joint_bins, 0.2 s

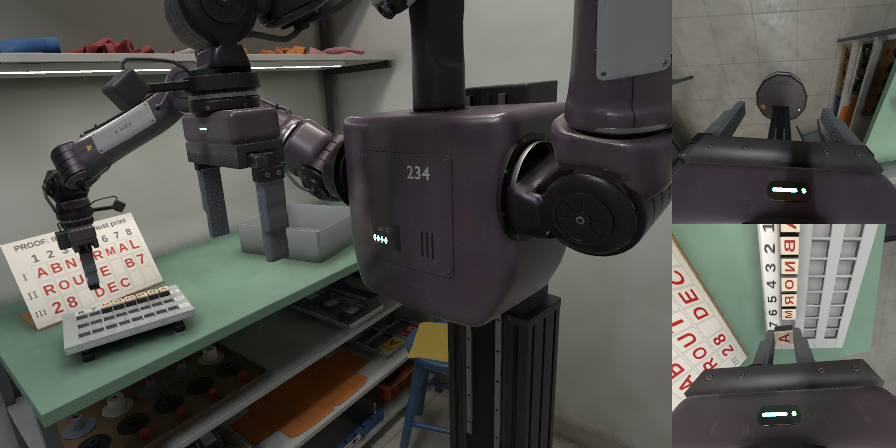R joints -37 134 -23 65 -32 58 -73, 427 -668 131, -1 3 -100, 4 100 3, 26. L joints 166 9 -124 105 -49 67 -172, 375 7 344, 0 0 -100, 0 -100 0, 110. Torso joints 668. Base. Camera 566 404 469, -59 -76 -27, -77 63 -8

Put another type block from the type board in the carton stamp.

115 124 141 126 129 121 141 45 128 128 128 128 128 128 128 255 128 128 128 128
